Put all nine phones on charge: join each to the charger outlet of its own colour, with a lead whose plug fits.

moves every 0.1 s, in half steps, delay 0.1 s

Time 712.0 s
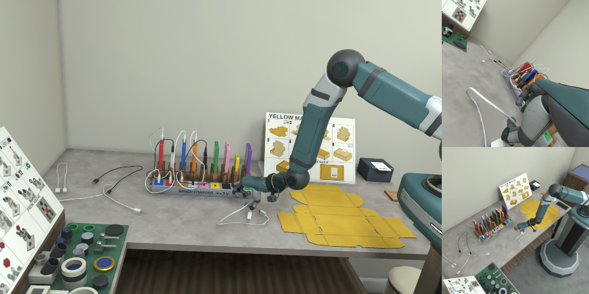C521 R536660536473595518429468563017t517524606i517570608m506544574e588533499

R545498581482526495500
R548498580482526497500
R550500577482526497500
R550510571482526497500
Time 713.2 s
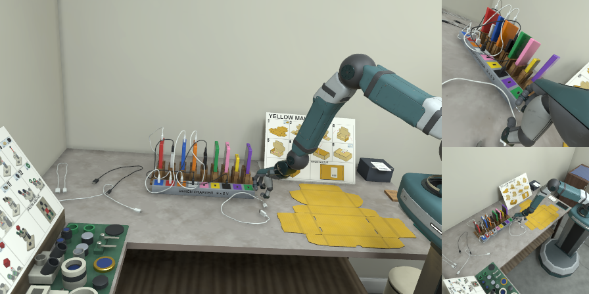C521 R555667565482598497458496591017t517524606i517570608m506544574e601537513

hold
hold
hold
R500502492509488495500
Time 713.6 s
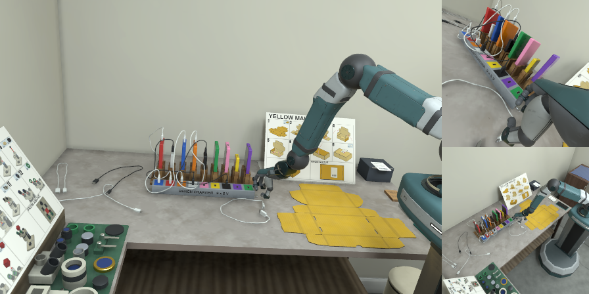C521 R555667565482598497458495591017t517524606i517570608m506544574e601537513

R499502484516476489500
R501504481517474487500
R501504481519474488500
R501504481519474488500
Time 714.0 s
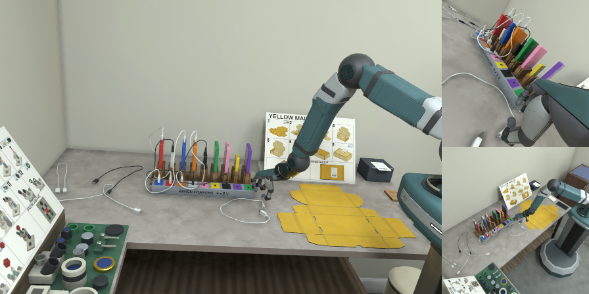C521 R555668562489599504446491583017t517524606i517570608m506543574e600537512

R501504481519474486500
R501504481519474486500
R500504479519474486500
R501504481519474486500
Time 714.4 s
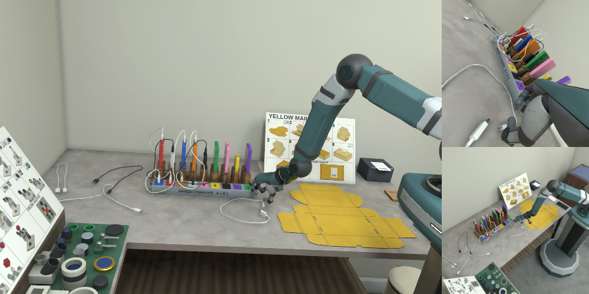C521 R556669559497598517429486569017t517524606i517570608m506543574e598537511

R501504481521474487500
R503504480521474487500
R503504480521476486500
R503506480521476486500
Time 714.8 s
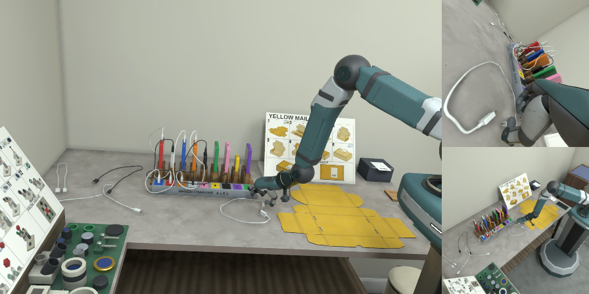C521 R556670555502595533415484551017t517524606i517570608m506543574e596538509

R501506481521476487500
R503504480521476487500
R503504480521476486500
R503506482521476487500
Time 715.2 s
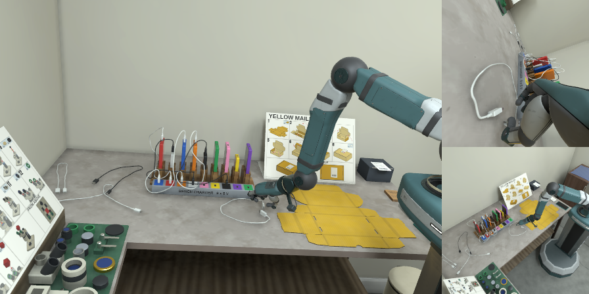C521 R557670552504588548406487532017t517524606i517570608m506543574e594539508

R505508482521478487500
R503512482521480487500
R502518485517482489500
R502524491510490493500
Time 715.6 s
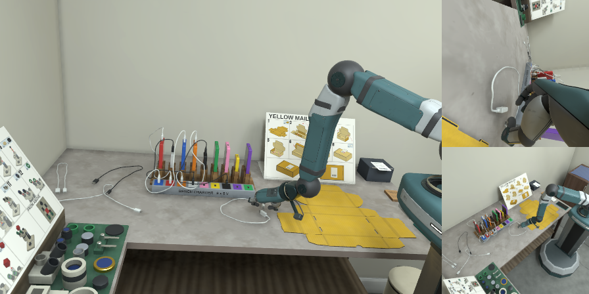C521 R557672548503578562401493514017t517524606i517570608m506544574e592542507

R501526498
R500524500
R500516500500500500500
hold
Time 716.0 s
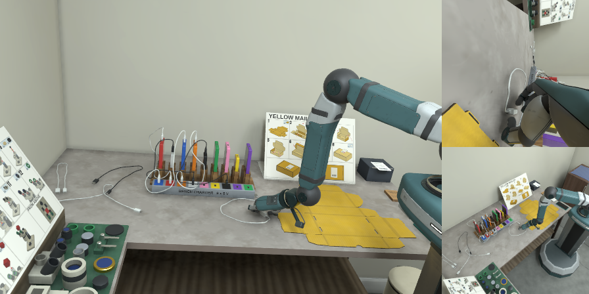C521 R558677547503575566400496509017t517524606i517570608m506543574e590548508

hold
R500500500t500505500i500495500
hold
Ri500495500
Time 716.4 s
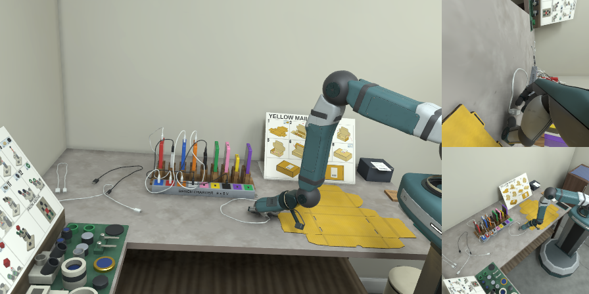C521 R558678547503575566400496509014t517526606i517568608m506543574e590549508

Ri500495500
Rt500501500i500495500
Rt500501500i500495500
Rt501503500i501495500
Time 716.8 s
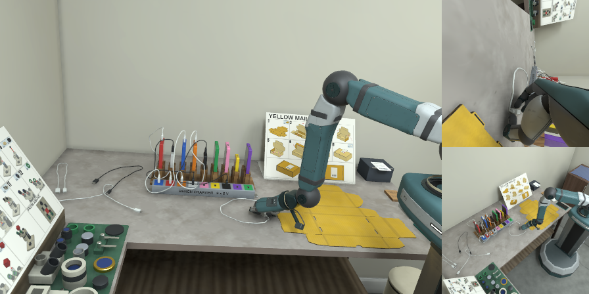C521 R558678547503575566400496509008t517529607i518562608m506543574e590549508

Rt501504500i501495500
Rt500504500i500495500
Rt500504500i500495500
Ri501495500
